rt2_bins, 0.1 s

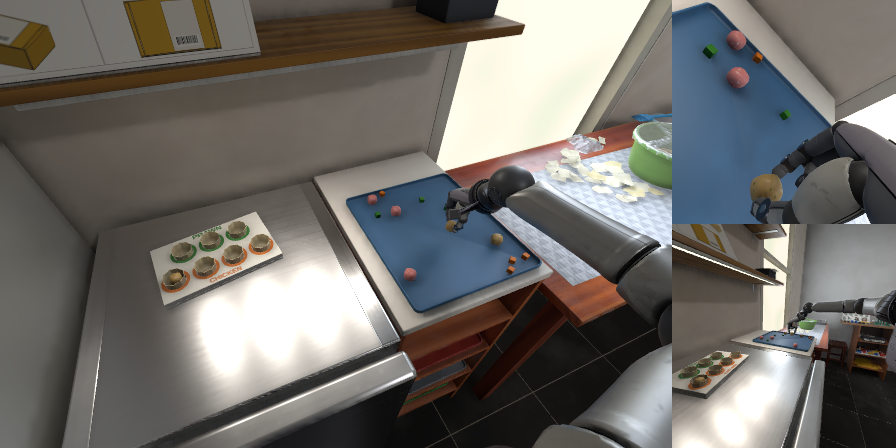R 500 -472 56, 0 0 -100, 97 -24 0, 12, tips 13 21 104, 12 55 106, 6 36 59, -8 34 52. Base. Camera 125 -34 563, 66 -27 -71, -38 -92 0

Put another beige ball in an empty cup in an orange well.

0 132 146 130 127 128 139 255 128 128 128 128 128 128 128 128 128 128 128 128 128 128 128
